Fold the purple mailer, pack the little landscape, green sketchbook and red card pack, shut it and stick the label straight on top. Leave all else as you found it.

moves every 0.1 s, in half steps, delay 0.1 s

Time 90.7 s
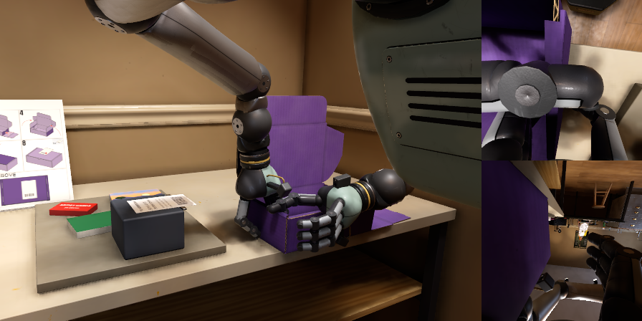C511 R526559412411517459544516412082t500449645i523549646m500549647r477549646e652499425 L513574438511599511416515448009t500512642i523487645m500486645r477486645e465471378

R502500501500492500500
Lt500496499
Li500495503
hold
Lm500496502
hold
R499500502 L498526499t500496498
R501500502 Li500494503
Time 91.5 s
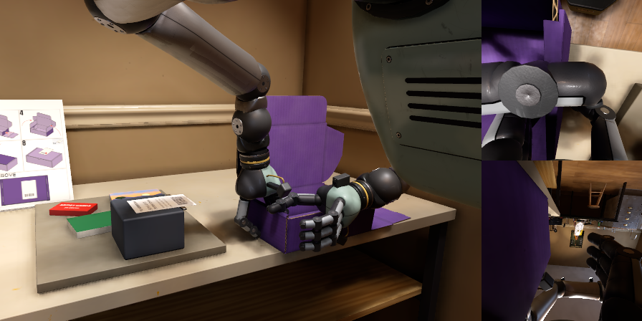C511 R526559412413517455548516414081t500449645i523549646m500549647r477549646e650499426 L513574438511599511416515448009t500512642i523487644m500485645r477486645e464471378

R501500502 Lt500496498i500494504m500496503
R499500502
Lt500495498
hold
R502500499498500499500 Li500493504
R518494487487506494500e521490493
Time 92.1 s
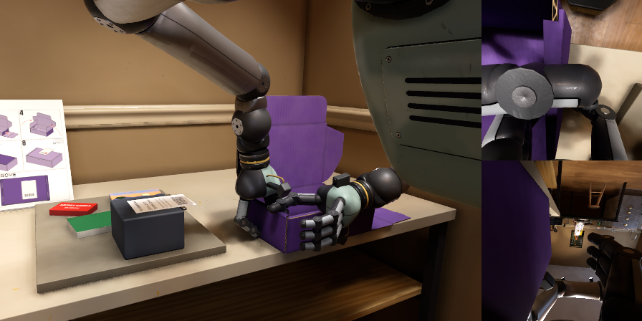C511 R527559413413517455548516414081t500450645i523549646m500549647r477549646e650498426 L513574438511599511416515449009t500512642i523487645m500485645r477486645e464471378

R537486471477512487500
R544490463482514491500
R542502462494514498500 Li500492504
R530524475500510500500 Lt500494498
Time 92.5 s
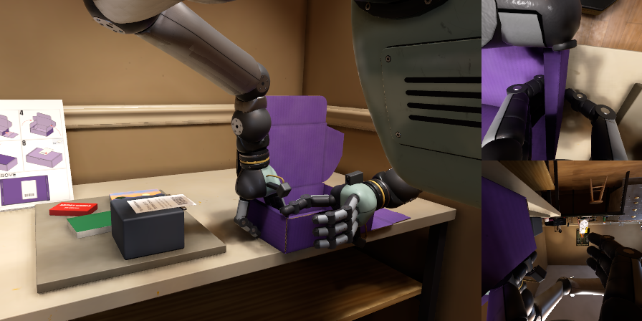C511 R533557408410517459542503409081t500450645i523549646m500549647r477549646e658496422 L513574438511599511416515449009t500512642i523487645m500485645r477486645e464471378

R513540491500506500500 Li500492505
R499532502 Lm500495503
R493514509
R492504512t500499500
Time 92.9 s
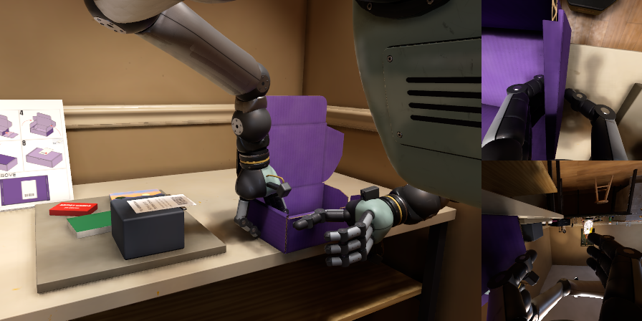C511 R537563405408517464537503407081t500450645i523549646m500549647r477549646e661499420 L513574438511599511416515449009t500512642i523487645m500485646r477486645e464471377

R492502514 Li500492504
R491502516 Li500491504
R491502516
hold
